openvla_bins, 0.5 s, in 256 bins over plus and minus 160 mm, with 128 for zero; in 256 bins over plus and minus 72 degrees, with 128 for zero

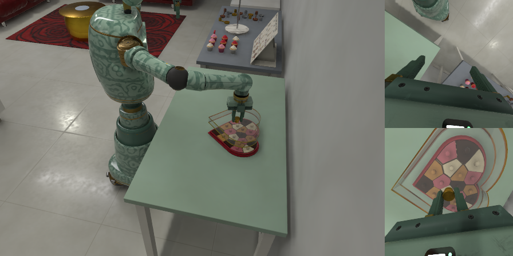R 217 -43 1345, -1 74 67, 100 -2 3, 27. L -96 -714 1720, 0 74 67, -16 -66 73, 110. Base. Camera 1842, 1 -74 -67

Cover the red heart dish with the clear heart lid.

130 138 125 128 125 125 0 128 128 128 128 128 128 255 128 128 128
